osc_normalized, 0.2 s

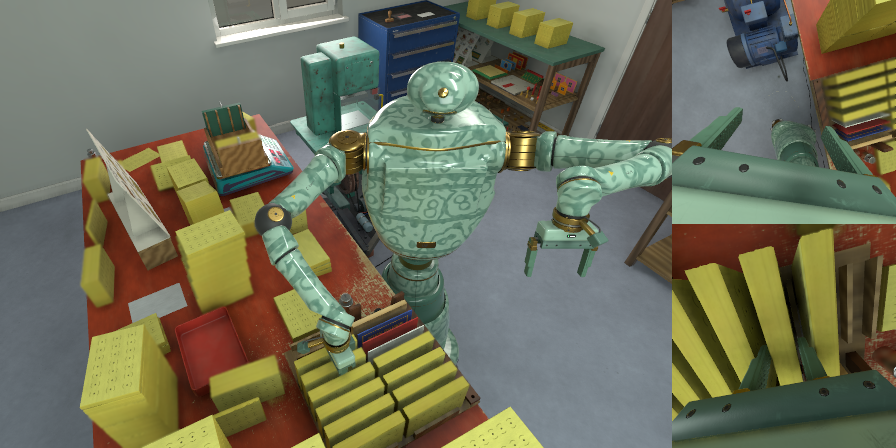R 506 -262 125, 1 0 -100, -87 -48 0, 38. L 408 246 412, 24 0 -97, 1 -100 0, 110. Base. Camera 1050 -199 1156, -73 -6 -68, -5 100 -4

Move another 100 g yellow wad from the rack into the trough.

[0.002, 0.001, -0.002, 0.000, 0.000, 0.000, 0.58, 0.000, 0.000, 0.000, 0.000, 0.000, 0.000, -1.00, 0.000, 0.000, 0.000]
